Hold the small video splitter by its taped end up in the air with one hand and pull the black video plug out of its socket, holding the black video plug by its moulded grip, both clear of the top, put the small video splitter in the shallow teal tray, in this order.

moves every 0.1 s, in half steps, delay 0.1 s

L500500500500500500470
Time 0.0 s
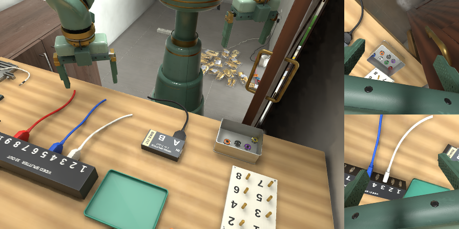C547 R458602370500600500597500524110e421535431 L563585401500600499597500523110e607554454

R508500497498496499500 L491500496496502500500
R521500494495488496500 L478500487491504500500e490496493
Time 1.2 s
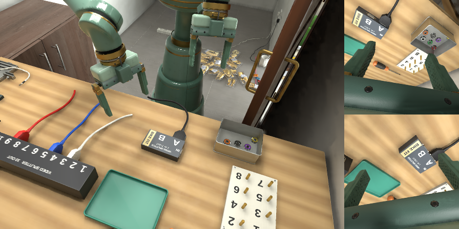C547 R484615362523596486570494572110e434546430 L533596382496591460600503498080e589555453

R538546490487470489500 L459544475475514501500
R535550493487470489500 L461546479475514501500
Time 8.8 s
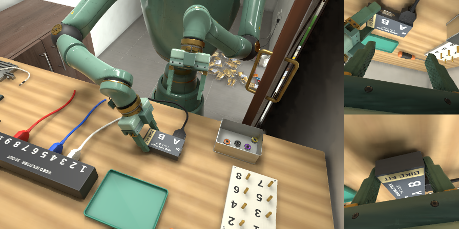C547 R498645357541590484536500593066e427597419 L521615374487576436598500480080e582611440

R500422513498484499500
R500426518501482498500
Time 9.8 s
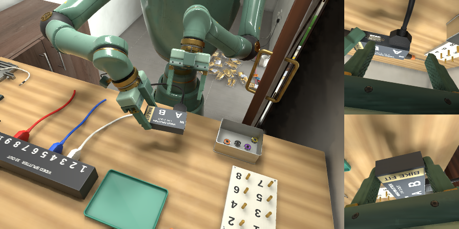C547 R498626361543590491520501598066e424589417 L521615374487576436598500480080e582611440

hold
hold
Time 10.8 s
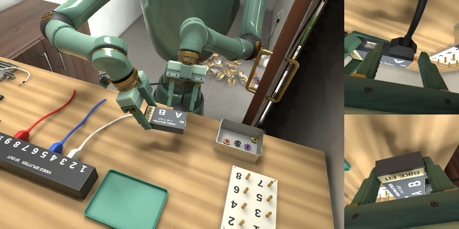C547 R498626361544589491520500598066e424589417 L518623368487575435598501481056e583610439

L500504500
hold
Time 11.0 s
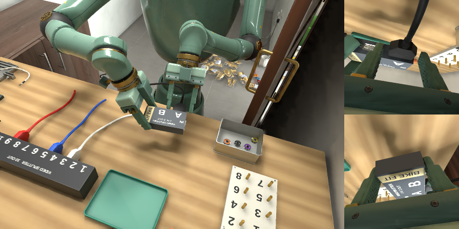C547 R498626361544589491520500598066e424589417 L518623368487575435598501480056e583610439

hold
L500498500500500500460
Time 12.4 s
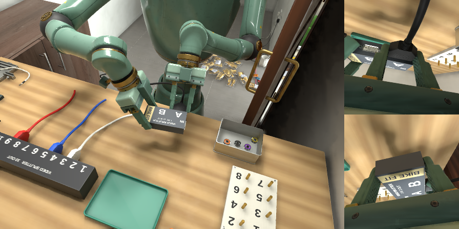C547 R498626361544589491519500598066e424589417 L518623368487575435598501480039e583610439

L501498512500496500500
L500498518502494501500
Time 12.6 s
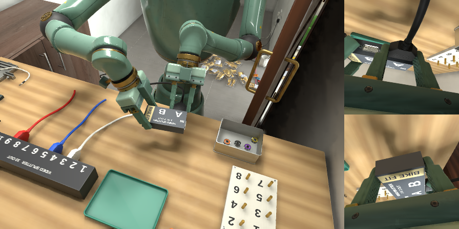C547 R498626362545589492518500598066e424589417 L519623369488575435598501482039e583611439

L500498522503492499500
L501498525503490499500
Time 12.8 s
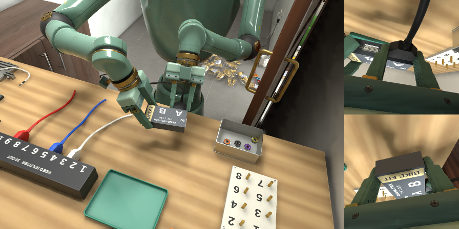C547 R499626363545589494515499599066e424589417 L519623370490575434599501485039e582611440

L500498527504490500500
L498498526504490500500
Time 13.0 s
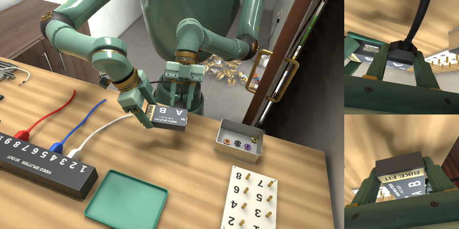C547 R498626361544589492518500598066e424589417 L519623373492576435599501489039e580613442

L500498518500490500500
L500500513500494500500
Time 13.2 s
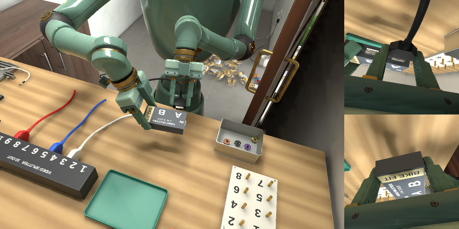C547 R498626361544589491520500598066e424589417 L519623375494576435600501493039e578614443

R502498501500500500500 L500500509
hold
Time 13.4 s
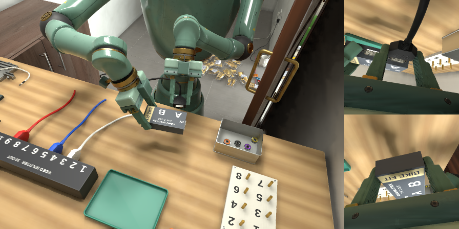C547 R498626361544589491520500598066e424589417 L519623376495576435600501494039e577614444

hold
hold
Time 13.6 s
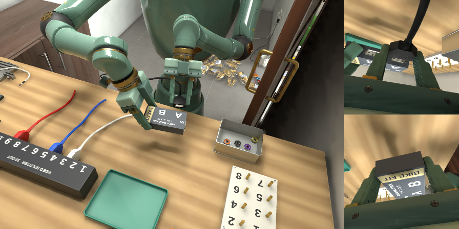C547 R498626361544590491520500598066e424589417 L519623376495576435600501494039e577614444

hold
L501498503
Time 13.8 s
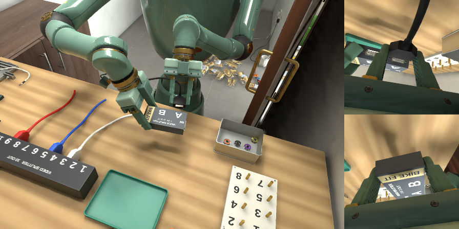C547 R498626361544590491520500598066e424589417 L519623376495576435600501494039e577614444

hold
hold
hold
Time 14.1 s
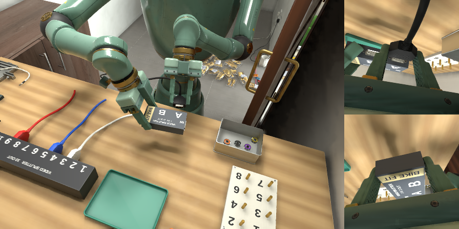C547 R498626361544590491520500598066e424589417 L519623376495576435600501494039e577614444

R491498482500502500500 L500500491
R481498462500506500500 L502500479
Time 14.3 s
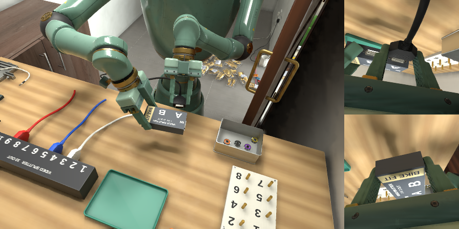C547 R497626360543590491520500598066e425589417 L519623375495576435600501494039e577614444

R471498441499510497500 L501500467e507480477
R464500424498512499500 L501502458e509474473
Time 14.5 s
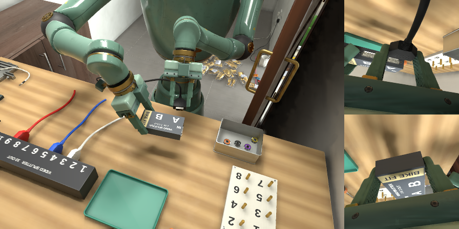C547 R494626353544589490524500597066e426589415 L519624371495576435600501494039e578612441

R459502415498514499500 L501504453498502499500
R459506415498516499500 L500506455
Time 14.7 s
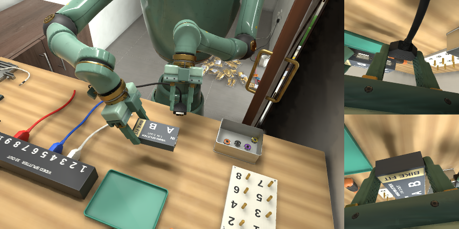C547 R490626344544589488529499596066e430589412 L519624366496576435600500493039e578609438

R458510417497516501500 L501510456499502502500
R458512417497518501500 L501514456499504502500
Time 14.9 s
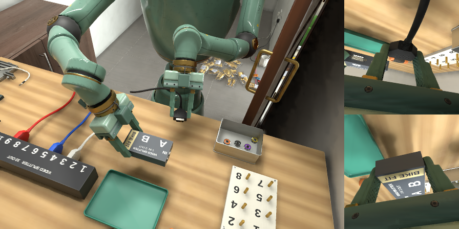C547 R485628334543589485534499594066e434588409 L519626361495576435600500493039e578606436

R458520417499522502500 L501524458
R463530422498526499500 L499534462497504501500
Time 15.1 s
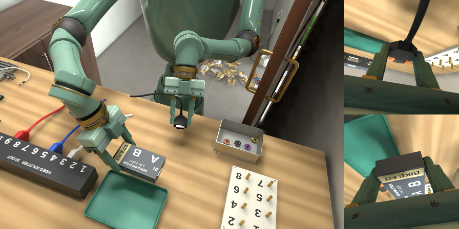C547 R480630325541589482541499591066e440587405 L519628356494576435600500492039e578604435

R468544433498528499500 L499550466
R473554447497526501500 L500562473500504500500
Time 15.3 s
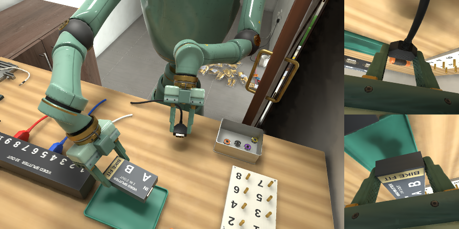C547 R477635318540589478551498586066e446586401 L519634352494575435600500490039e578602434

R483552467496516503500 L501560485
R494544486 L500550496
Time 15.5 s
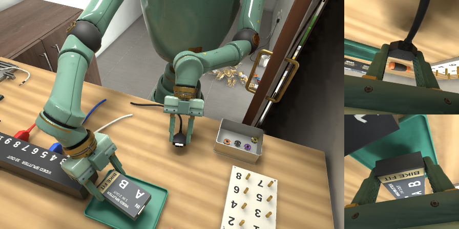C547 R475642313538589475556499583066e451586399 L519641349493576435599500489039e576602434

R497534496 L499538502e501504503
R498522499 L498526504e502502501
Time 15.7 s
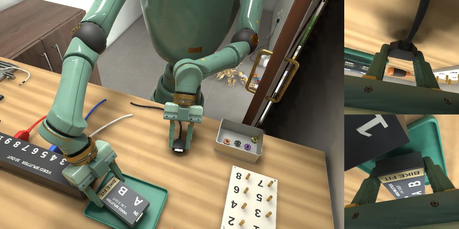C547 R475646313537589475556500583066e454587399 L519646349493575435599500489039e576603434

R499512502 L501514503e501502503
R502504501 L501508503
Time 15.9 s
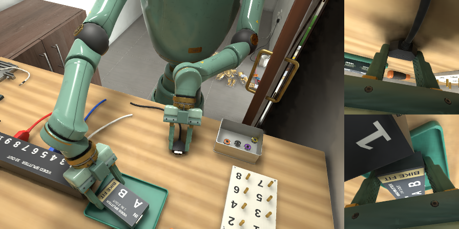C547 R475648313537589475557500583066e455587399 L519648349493576435599500489039e576603434

hold
R500498500 L499500502
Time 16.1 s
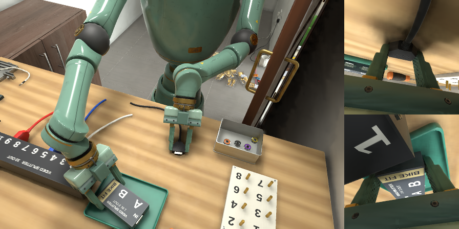C547 R475648313537589475557500582066e455587398 L519648349493576435599500489039e576603435

hold
hold
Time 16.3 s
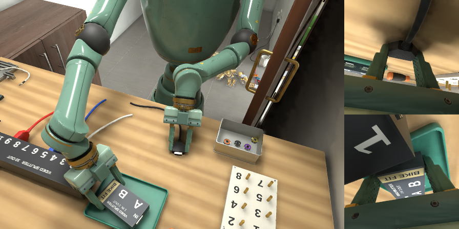C547 R474648313537589475557500583066e456587398 L519648349493576435599500489039e576603435

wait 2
R501496503
hold
